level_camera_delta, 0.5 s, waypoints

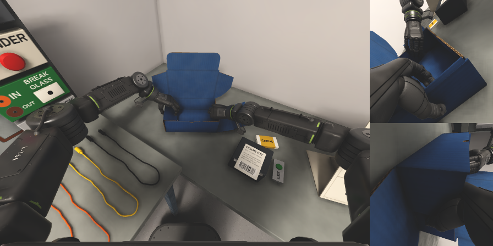R 146 513 486, 4 70 71, -100 0 6, 0, tips 8 34 104, 18 44 105, 3 44 105, -10 45 103, -25 44 92. L -72 494 472, 12 99 2, -99 12 2, 42, tips 13 -13 104, 17 -66 105, 4 -69 105, -10 -65 102, -23 -66 91. Base. Head 0 50. Camera 544, 0 77 64, 100 0 0

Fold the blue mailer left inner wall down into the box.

R501499503501500500500t505519493i499492497m501495497r500496498l502497499 L494512506531498512474t501484498i500514499m500507499r500507500l500505500 B500500500
